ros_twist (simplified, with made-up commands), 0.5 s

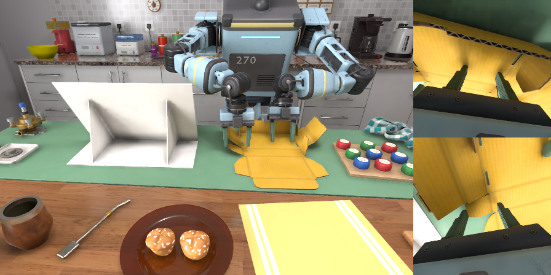R 583 -107 39, 1 5 -100, -2 100 5, 66. L 496 71 17, 40 1 -91, -3 100 0, 63. Base. Camera 1360 -161 442, -89 -6 -44, -7 100 0

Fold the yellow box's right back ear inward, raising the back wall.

right_twist: {linear: {x: 0.003, y: -0.044, z: -0.013}, angular: {x: 0.00, y: 0.00, z: 0.00}}
right_gripper: {position: 0.064}
left_twist: {linear: {x: 0.000, y: 0.000, z: 0.000}, angular: {x: 0.00, y: 0.00, z: 0.00}}
left_gripper: {position: 0.064}
cmd_vel: {linear: {x: 0.000, y: 0.000}, angular: {z: 0.002}}
